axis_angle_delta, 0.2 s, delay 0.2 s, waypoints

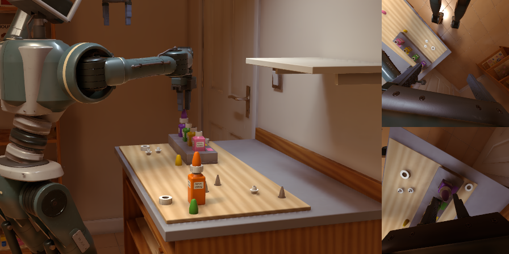R 601 -112 1028, 0 0 -100, 100 9 0, 36. L 412 60 1359, 0 0 -100, 0 100 0, 110. Base. Camera -931 -1433 1320, 75 63 -18, 64 -77 0

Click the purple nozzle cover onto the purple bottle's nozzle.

right position: 0.0 0.0 -1.9; rotation: -0.69 -0.59 0.41 0.2
left position: 0.0 0.0 0.0
base: 0.0 0.0 0.0
